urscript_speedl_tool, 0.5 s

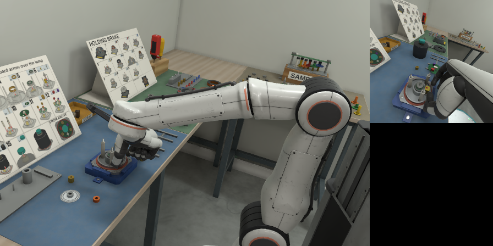R -107 588 849, -27 95 16, 43 -3 90, 12, tips 24 43 155, 25 91 157, 9 62 105, -14 58 93, -31 56 85. Base. Camera 1489, 6 45 89, 99 -14 0

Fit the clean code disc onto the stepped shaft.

speedl(in_tool([0.049, -0.043, -0.116, 0.07, -0.07, -0.27]), a=5)
rq_move(233)
set_thumb([0.000, 0.000, 0.000])
set_index([0.000, 0.000, 0.000])
set_middle([0.000, 0.000, 0.000])
set_ring([0.000, 0.000, 0.000])
set_little([0.000, 0.000, 0.000])
set_base([0.000, 0.000, 0.000])
